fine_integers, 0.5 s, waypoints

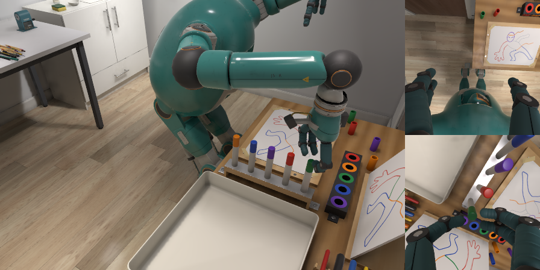R 532 -453 942, -4 5 -100, -57 82 6, 24, tips 0 -21 130, 12 20 131, -12 20 131. L 371 23 1128, 0 0 -100, 0 -100 0, 126, tips 0 75 145, 12 -74 147, -12 -74 147. Base. Camera 594 -1041 1424, -42 68 -60, 86 51 -1
53206,-45335,94231,9335,-29775,-925,2369,0,-2098,12953,1152,1990,13082,-1152,1973,13066,37145,2333,112758,31410,16,6,12610,0,7514,14544,1152,-7403,14656,-1151,-7404,14656,0,0,0

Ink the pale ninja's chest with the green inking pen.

53166,-45269,85941,9336,-29786,-933,2371,0,-2090,12955,1152,2076,13078,-1151,2019,13063,37151,2325,112758,31411,16,7,12610,0,7514,14544,1151,-7403,14656,-1152,-7404,14655,2,-1,0
